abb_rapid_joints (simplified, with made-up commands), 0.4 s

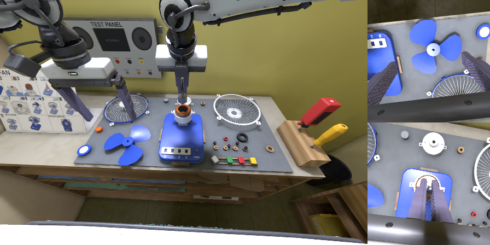R joints 125 3 -115 81 -72 68 71, 544 25 221, 38 1 -93, 2 -100 -1, 9. L joints 128 53 -113 112 -66 89 -123, 403 243 212, 0 0 -100, -5 100 0, 128. Torso joints 354. Camera 148 3 489, 65 3 -76, 4 -100 0
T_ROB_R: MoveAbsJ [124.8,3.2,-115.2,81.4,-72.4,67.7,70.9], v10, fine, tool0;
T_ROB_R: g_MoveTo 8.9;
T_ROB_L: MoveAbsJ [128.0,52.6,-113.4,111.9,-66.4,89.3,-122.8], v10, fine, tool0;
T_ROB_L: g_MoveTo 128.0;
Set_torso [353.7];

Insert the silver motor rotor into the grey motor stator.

T_ROB_R: MoveAbsJ [122.3,3.0,-117.4,83.4,-75.4,64.3,73.7], v100, fine, tool0;
T_ROB_R: g_MoveTo 0.3;
T_ROB_L: MoveAbsJ [128.0,52.7,-113.4,112.0,-66.4,89.3,-122.7], v10, fine, tool0;
